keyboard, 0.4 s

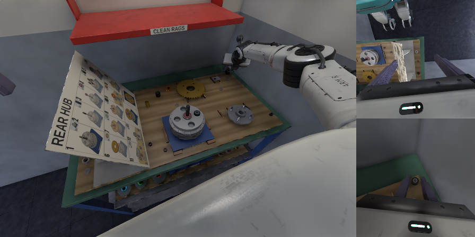R 321 453 756, 12 74 66, 98 0 -18, 38. L -321 119 129, 0 100 0, -91 0 -40, 128. Base. Head -24 52. Camera 501, 0 79 62, 100 0 0

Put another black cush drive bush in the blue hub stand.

R> d1 x38
